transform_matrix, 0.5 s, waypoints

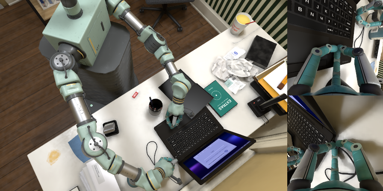R 631 -447 20, 39 46 -80, -52 -61 -60, 3, tips 0 -6 142, 11 4 145, -11 5 144. L 581 -262 26, 9 -69 -71, 8 -71 70, 2, tips 0 13 146, 6 3 143, -7 3 143. Base. Camera 490 -482 1065, -10 31 -95, 95 30 -1
right matrix: 0.762 -0.520 0.386 0.631 -0.648 -0.605 0.463 -0.447 -0.007 -0.603 -0.798 0.020; gripper: 0.003; thumb: 0.000 -0.006 0.142; index: 0.011 0.004 0.145; middle: -0.011 0.005 0.144
left matrix: 0.993 0.080 0.088 0.581 0.119 -0.710 -0.694 -0.262 0.007 0.700 -0.714 0.026; gripper: 0.002; thumb: 0.000 0.013 0.146; index: 0.006 0.003 0.143; middle: -0.007 0.003 0.143
base: 0.000 0.000 0.000

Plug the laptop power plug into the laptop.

right matrix: 0.764 -0.517 0.386 0.635 -0.645 -0.604 0.468 -0.444 -0.009 -0.606 -0.795 0.019; gripper: 0.007; thumb: 0.000 -0.007 0.142; index: -0.013 -0.001 0.131; middle: 0.012 0.000 0.130
left matrix: 0.993 0.085 0.077 0.580 0.115 -0.718 -0.687 -0.262 -0.003 0.691 -0.723 0.016; gripper: 0.001; thumb: 0.000 0.010 0.145; index: 0.005 -0.004 0.144; middle: -0.004 -0.004 0.144
